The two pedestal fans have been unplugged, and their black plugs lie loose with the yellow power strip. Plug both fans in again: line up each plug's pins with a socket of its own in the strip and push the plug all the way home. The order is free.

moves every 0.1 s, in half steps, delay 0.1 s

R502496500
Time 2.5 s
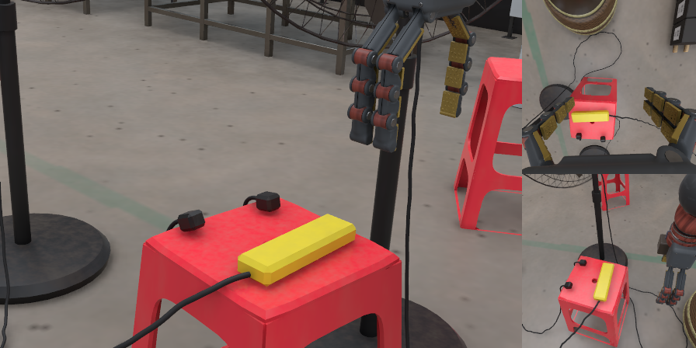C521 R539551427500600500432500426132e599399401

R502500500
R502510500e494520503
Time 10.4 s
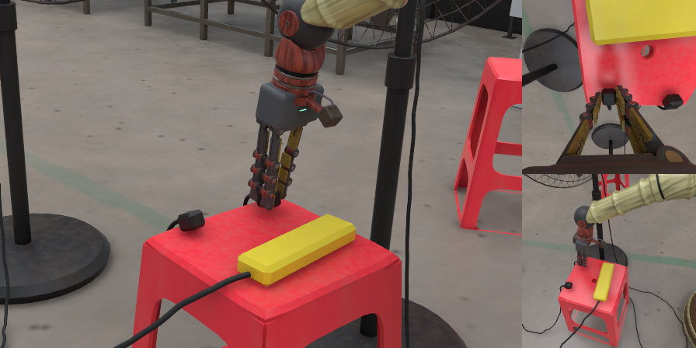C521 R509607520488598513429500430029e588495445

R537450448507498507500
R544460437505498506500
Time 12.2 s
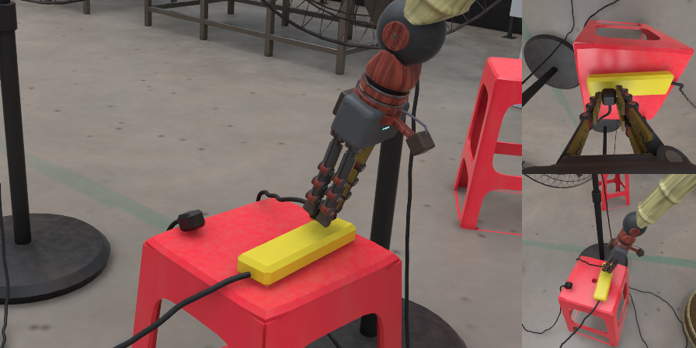C521 R528600492474594524432500427029e598455431

R504508500
R504512500
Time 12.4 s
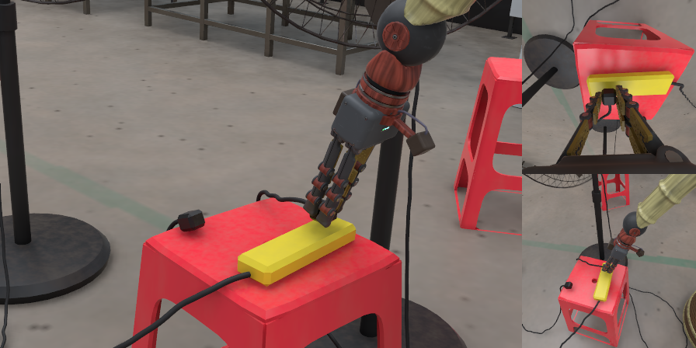C521 R528601492474594524432500427029e598455431

R502510500
R502510500
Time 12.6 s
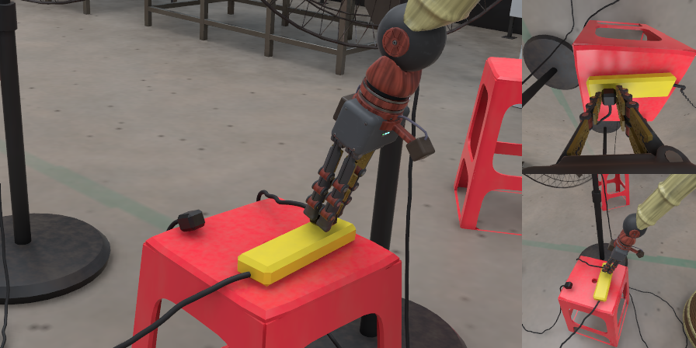C521 R528603492474594524432500427029e597457431

R502512500500500500500
R502516500502500502500
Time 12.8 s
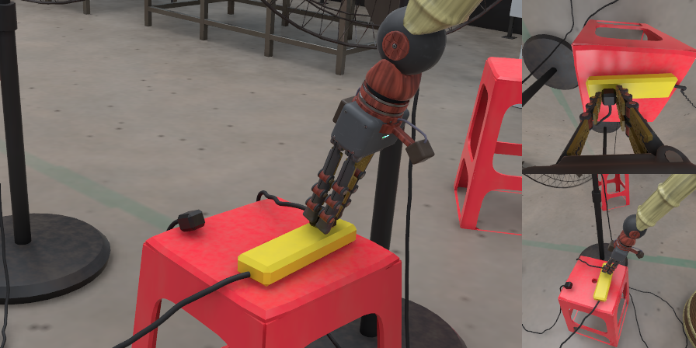C521 R528603492474593524432500427029e597457431

R502522500
R502524500
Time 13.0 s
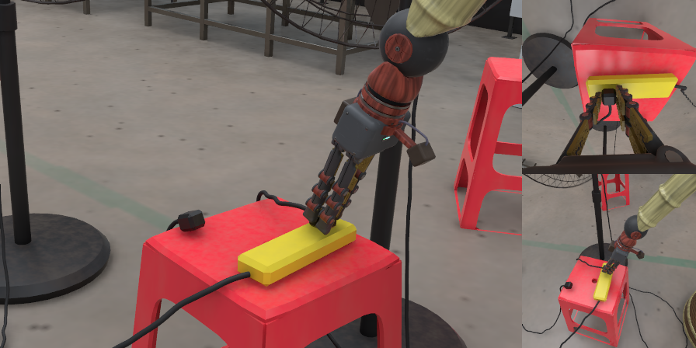C521 R528603492473593525432500427029e597458431

R502520502
R502512500
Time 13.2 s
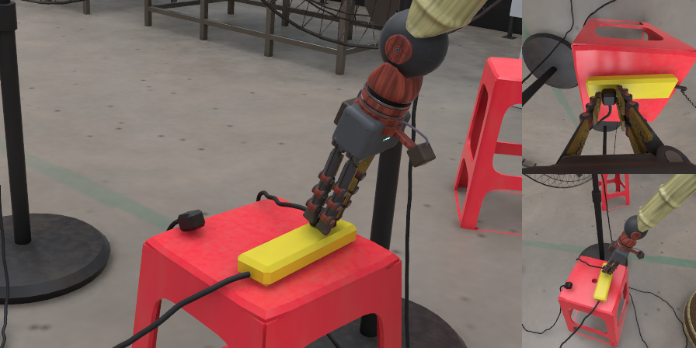C521 R528603492473593525432500427029e597458431

R502500500
R502492500
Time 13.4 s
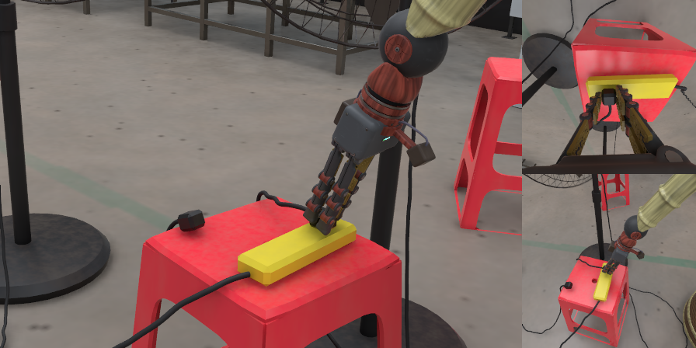C521 R528603492473593525432500427029e597458431

R502484500
hold
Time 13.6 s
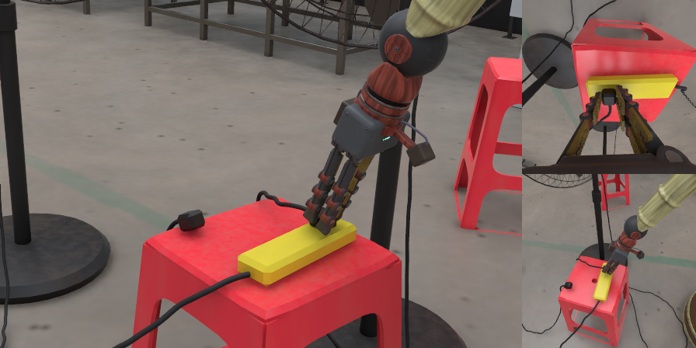C521 R528603492473593525432500427029e597458431

R502484500
hold
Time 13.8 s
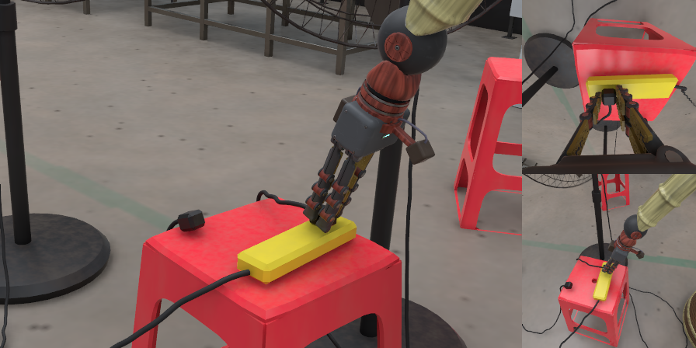C521 R528603492474593526432501427029e597457431

hold
hold
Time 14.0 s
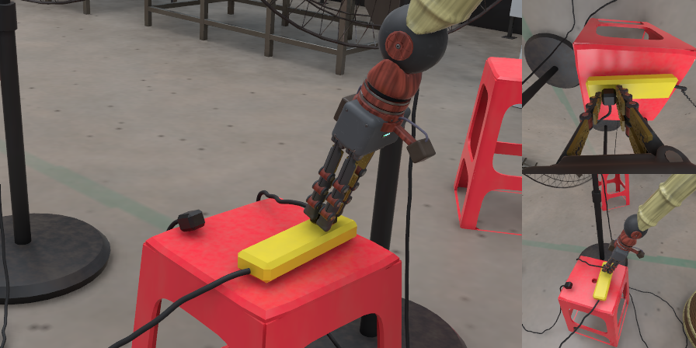C521 R528602492474593526432501427029e597456431

hold
R492492499
R480494500498502502500
R468498499498504502500
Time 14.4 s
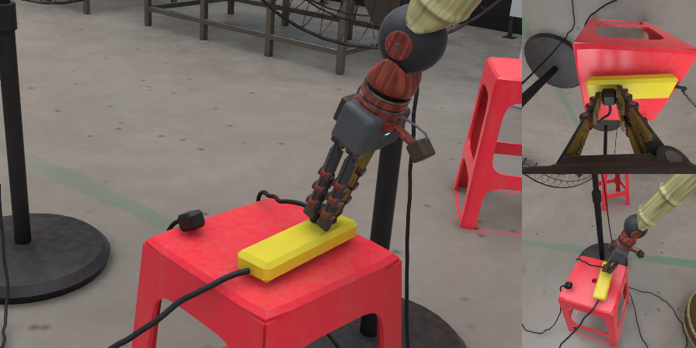C521 R528602492474593526432501427029e597457430

R466504498498504500500
R472502499
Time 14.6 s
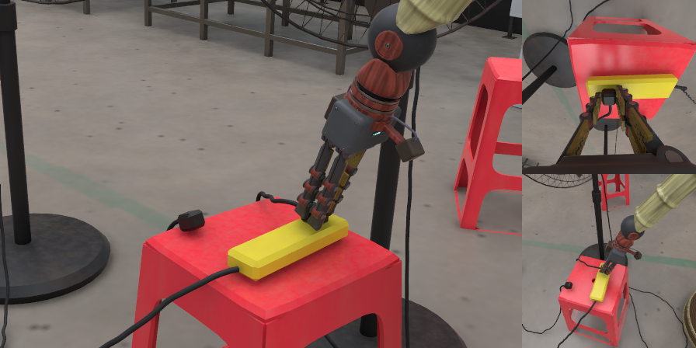C521 R524602492474593526430501428029e595458430

R486502500498502502528
R500502500
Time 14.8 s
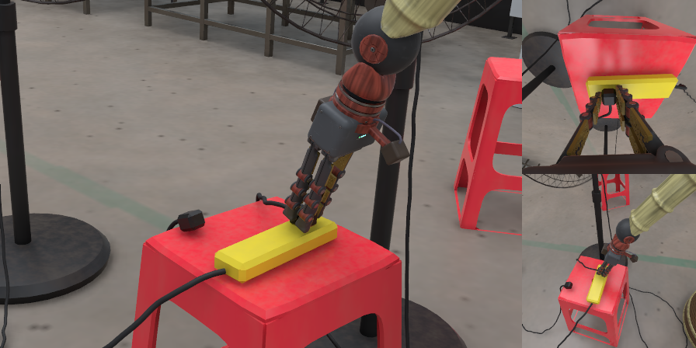C521 R521603492475593526430501429029e594461430

hold
hold
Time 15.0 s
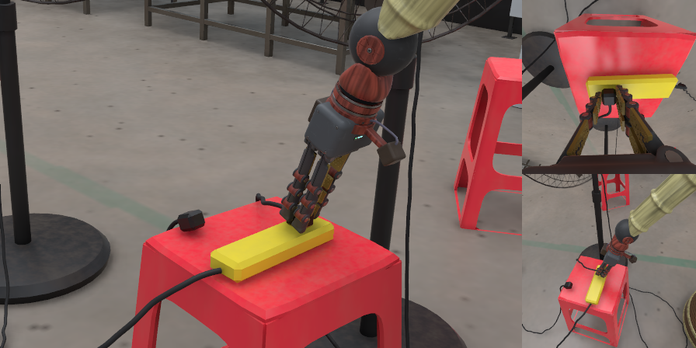C521 R520603492474593526429500429029e593461430

hold
hold
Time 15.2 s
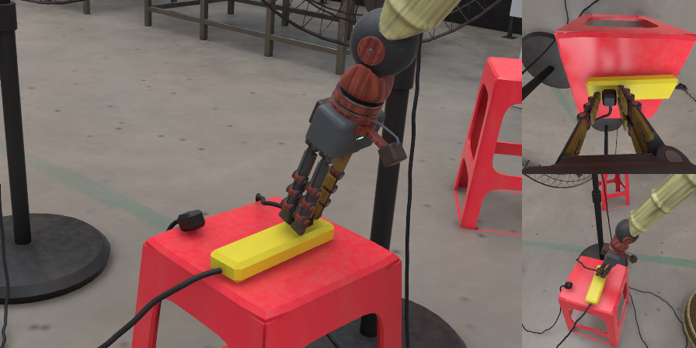C521 R520604492474593526429500429039e593461430

hold
hold
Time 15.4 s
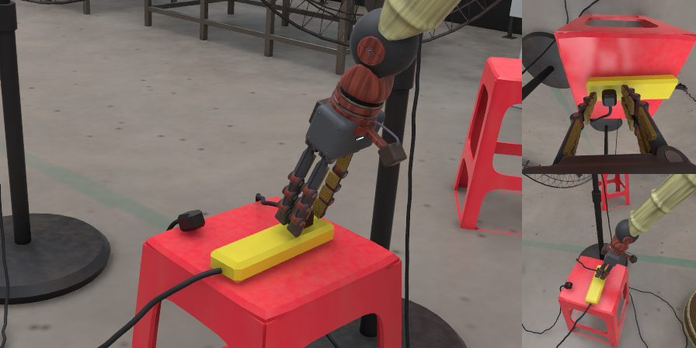C521 R520604492474593526429500429056e593461430

R500494498
R502478496
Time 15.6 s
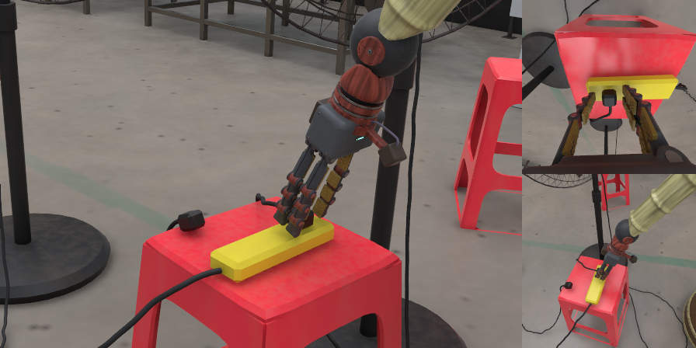C521 R520604492474593526429500429057e593461430

R497460492
R475446495498498498500
